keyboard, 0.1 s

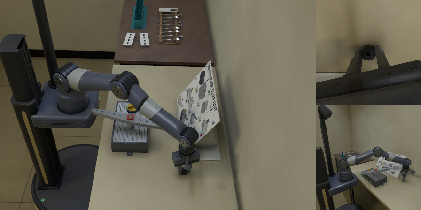R 144 1312 962, 0 100 1, -96 0 -28, 32. Base. Camera 1332, 1 69 73, 100 -2 0

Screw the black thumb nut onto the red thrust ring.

> a5 r19 w4 q1 x32
